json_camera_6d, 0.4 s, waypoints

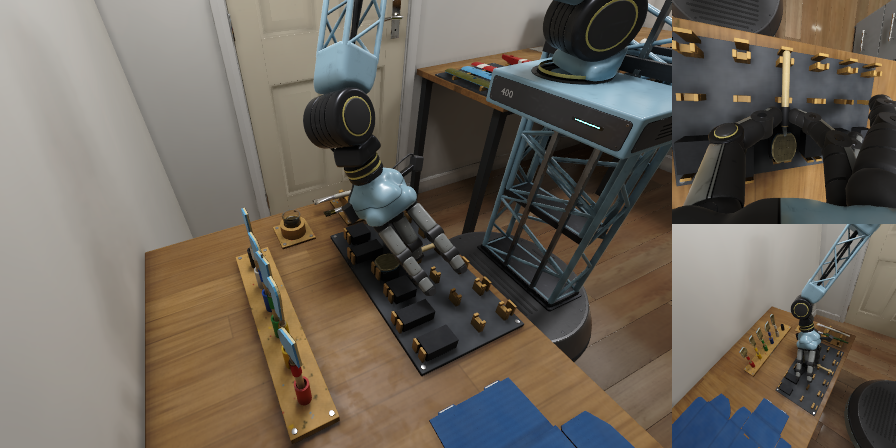R 133 49 643, 46 74 49, 37 34 -86, 6, tips 0 -14 175, 30 113 166, 0 15 178, -30 107 171. Camera 495, -4 -77 -64
{"arm": {"position": [0.133, 0.049, 0.643], "rotation": [0.804, -0.583, 0.117, 0.372, 0.338, -0.865], "gripper": 0.006, "thumb": [0.000, -0.014, 0.175], "index": [0.030, 0.113, 0.166], "middle": [0.000, 0.015, 0.178], "ring": [-0.030, 0.107, 0.171]}}

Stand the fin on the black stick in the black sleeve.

{"arm": {"position": [0.120, 0.029, 0.625], "rotation": [0.815, -0.555, 0.163, 0.391, 0.320, -0.863], "gripper": 0.000, "thumb": [0.000, 0.008, 0.164], "index": [0.030, 0.100, 0.174], "middle": [0.000, -0.020, 0.158], "ring": [-0.030, 0.108, 0.169]}}
